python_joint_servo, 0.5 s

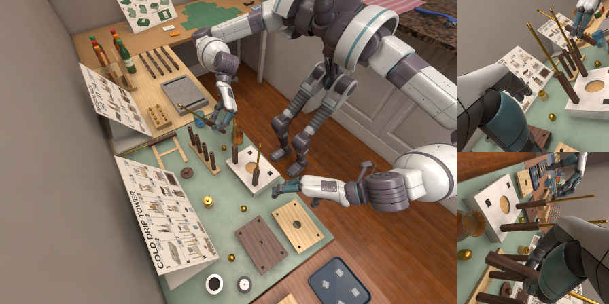R joints 94 42 -65 124 46 -58 -21, 707 14 177, 70 -2 -71, 5 100 2, 13, tips 22 39 153, 30 72 154, 6 73 154. L joints 46 80 -12 103 119 -49 -46, 681 453 179, 23 -25 -94, -63 70 -34, 119, tips 22 14 152, 30 -130 154, 6 -130 154. Torso joints 389. Base. Camera 1012 570 861, -31 -48 -82, -81 59 -4
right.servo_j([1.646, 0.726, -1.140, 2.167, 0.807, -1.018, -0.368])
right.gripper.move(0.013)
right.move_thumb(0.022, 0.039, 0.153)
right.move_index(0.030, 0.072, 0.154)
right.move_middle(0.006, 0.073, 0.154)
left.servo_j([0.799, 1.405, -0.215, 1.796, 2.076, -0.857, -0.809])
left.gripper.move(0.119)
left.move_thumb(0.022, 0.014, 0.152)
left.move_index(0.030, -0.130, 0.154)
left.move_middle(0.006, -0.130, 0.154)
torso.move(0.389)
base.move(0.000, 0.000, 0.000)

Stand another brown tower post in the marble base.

right.servo_j([1.520, 0.507, -1.275, 2.314, 0.151, -1.171, -0.259])
right.gripper.move(0.000)
right.move_thumb(0.024, 0.056, 0.148)
right.move_index(0.030, 0.061, 0.150)
right.move_middle(0.007, 0.067, 0.152)
left.servo_j([0.797, 1.404, -0.214, 1.795, 2.077, -0.855, -0.811])
